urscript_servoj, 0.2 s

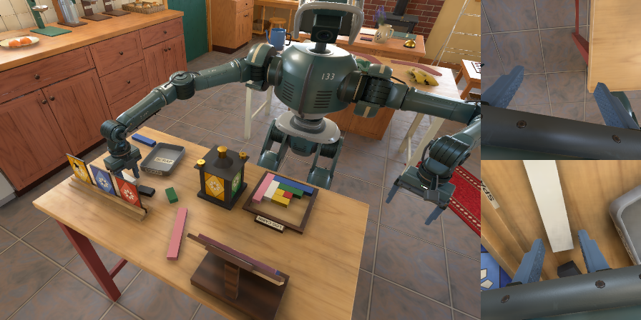R joints 83 42 -97 35 -83 79 -88, 582 -479 825, 0 1 -100, -99 16 0, 46. L joints 117 82 -113 113 -85 92 12, 378 400 940, 0 0 -100, -30 -95 0, 96. Torso joints 341. Base. Camera 1029 168 1510, -69 -32 -64, -44 90 3
servoj([1.4541, 0.7398, -1.6883, 0.6181, -1.4539, 1.3832, -1.5400]) # right
rq_move(148) # right
servoj([2.0363, 1.4327, -1.9728, 1.9686, -1.4900, 1.5970, 0.2154]) # left
rq_move(32) # left
set_torso([0.341])
set_base([0.000, 0.000, 0.0000])

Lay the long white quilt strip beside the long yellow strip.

servoj([1.4516, 0.7383, -1.6879, 0.6138, -1.4535, 1.3815, -1.5418]) # right
set_base([0.000, 0.000, 0.0001])
